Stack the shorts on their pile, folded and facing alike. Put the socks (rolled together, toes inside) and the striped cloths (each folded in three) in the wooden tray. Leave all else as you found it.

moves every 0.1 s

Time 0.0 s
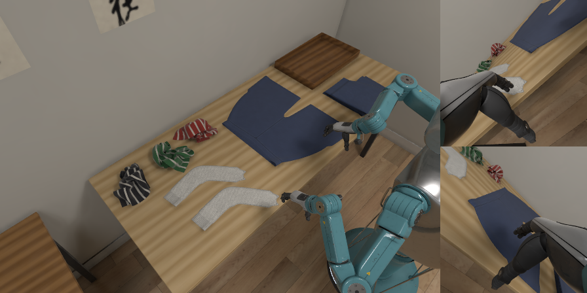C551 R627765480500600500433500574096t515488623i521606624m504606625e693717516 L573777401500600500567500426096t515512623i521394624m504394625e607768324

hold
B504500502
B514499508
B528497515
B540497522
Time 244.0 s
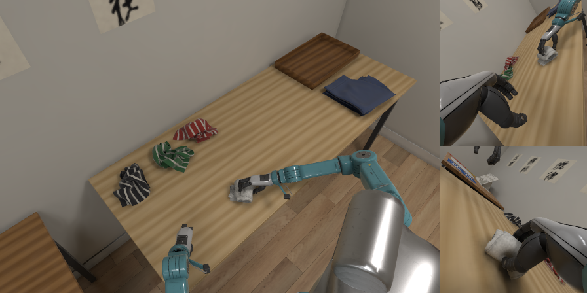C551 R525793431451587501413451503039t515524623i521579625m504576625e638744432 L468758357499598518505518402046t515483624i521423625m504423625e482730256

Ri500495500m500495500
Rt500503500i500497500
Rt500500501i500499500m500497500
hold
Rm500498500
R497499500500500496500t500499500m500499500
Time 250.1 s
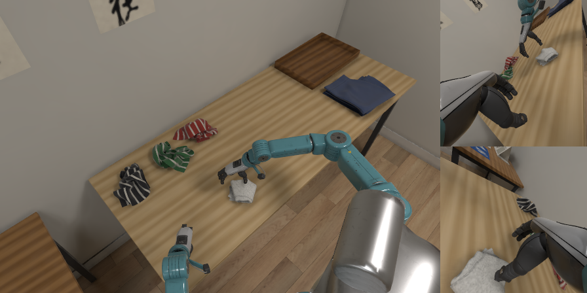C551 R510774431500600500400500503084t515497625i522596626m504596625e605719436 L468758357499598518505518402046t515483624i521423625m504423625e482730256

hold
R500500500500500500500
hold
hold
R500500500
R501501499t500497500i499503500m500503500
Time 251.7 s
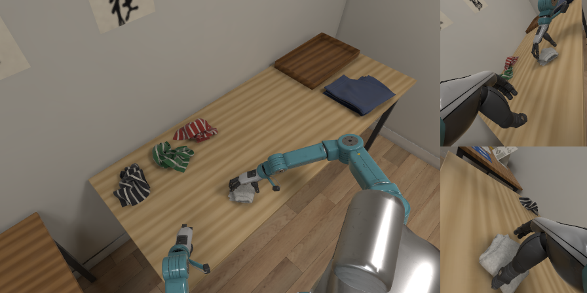C551 R522789429490600500401490504096t515488623i521606624m504605625e620727438 L468758357499598518505518402046t515483624i521423625m504423625e482730256

R500518500
R500516500e497504499
R500510500
R500503500
hold
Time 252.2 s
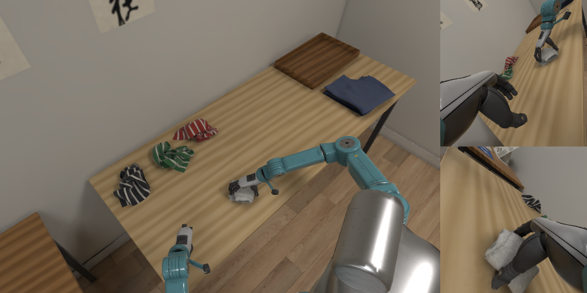C551 R522795429490600500401490503096t515488623i521606624m504606625e619729437 L468758357499598518505518402046t515483624i521423625m504423625e482730256

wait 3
Rt500503501i500497501m500498500
R500500500500500501500t500504501i500494502m500499500
R500500500500500502500t500502501i500495501m500498500
Rt500505500i500494500m500495500
R500499500500500502500t500505500
R500499500i500496500m500495500
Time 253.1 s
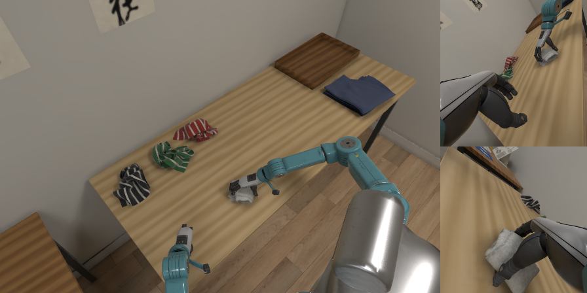C551 R522795429488599500401488504091t515493624i521597625m504601625e620730437 L468758357499598518505518402046t515483624i521423625m504423625e482730256

R501500500500500501500m500495500
R500500500500500501500t500504500i500495500m500495500
R500500500500500502500t500506499m500495500
Rt500507499i500496500m500495500
R500500500500500502500t500504500i500497500m500495500
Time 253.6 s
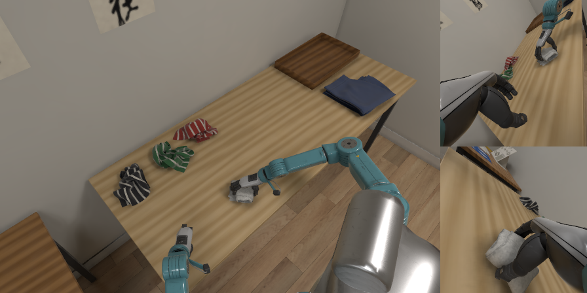C551 R522795429486599500401486504076t516502624i521592625m504593625e621730437 L468758357499598518505518402046t515483624i521423625m504423625e482730256

Rt500505500i500495500m500495500
R501500500500500501500i500495500m500495500
R501500500500500502500t500502500i500499500m500499500
Rt500507500i500496500m500497500
R500500500500500501500t500512500i500493500m500496500
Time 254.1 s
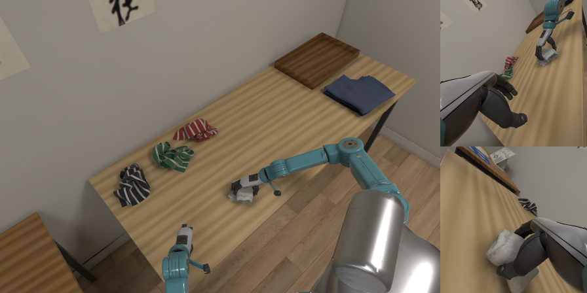C551 R522795429483598500402483504066t516507624i521587625m504588625e623731437 L468758357499598518505518402046t515483624i521423625m504423625e482730256

R500499500501500501500t500513500i500492500m500495500
R500499500501500502500t500511499i500492499m500494499
R500500500500500502500t500510498i500492499m500493499
Rt500508498i500492499m500493499
R501500500500500501500t500507499i500493500m500493500
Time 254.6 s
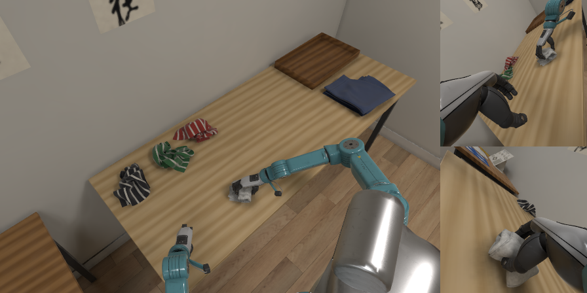C551 R522795429480598501402480504039t516523623i521574625m504579624e624731437 L468758357499598518505518402046t515483624i521423625m504423625e482730256

R501500500500500502500t500506500i500494500m500494500
R500500500500500502500t500506500i500495500m500495500
R500500500t500506499i500495499m500495500
R500500500500500501500t500506499i500495499m500495500
Rt500503500i500497500
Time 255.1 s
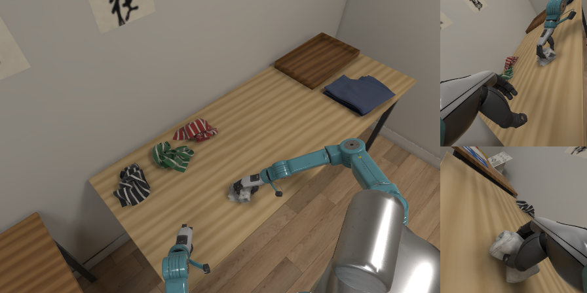C551 R522795429478597501403478504025t516529623i521568624m504571625e625732437 L468758357499598518505518402046t515483624i521423625m504423625e482730256

Rt500500501i500499500m500498500
hold
Rt500499500i500499500
hold
Rt500499500i500500501
hold
Rt500499500i500501500
Rm500498501
Rt500502500i500497500m500500501
Rt500507499i500494499m500499500
Rt500511498i500492499m500498499
Rt500510498i500493498m500497499
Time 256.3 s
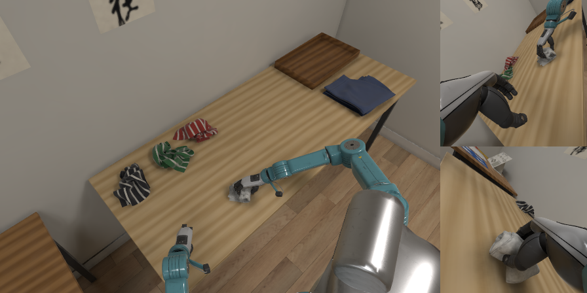C551 R522795429477597501403477504023t516529624i521565625m504569625e625732437 L468758357499598518505518402046t515483624i521423625m504423625e482730256

R500500500t500509498m500497499
Ri500494498m500497499
Rt501508498m500497499
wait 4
R500495500
R500491500
R500488500i500494499
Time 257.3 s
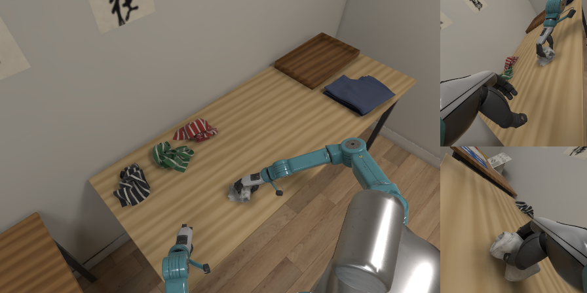C551 R522792429478597501403478504018t516532623i521563624m504567624e625731437 L468758357499598518505518402046t515483624i521423625m504423625e482730256

R500488500
R500488500m500497500
R500487500t500508498
R499484500
R500481500i499494498m500497499
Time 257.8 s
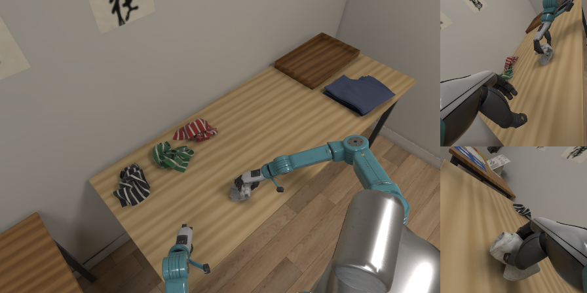C551 R522785429478597501403478504018t516532623i521563625m504566625e626728438 L468758357499598518505518402046t515483624i521423625m504423625e482730256

R500479500t500509498i499493498
R500479500
R500480500
R500479500m500497499
R500479499
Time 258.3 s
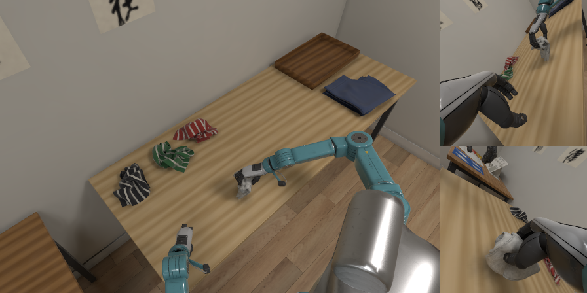C551 R522774429477597501403477504017t515532624i521563625m504566625e627724439 L468758357499598518505518402046t515483624i521423625m504423625e482730256

R500480500e501488502
R500488500
R500496500
hold
hold
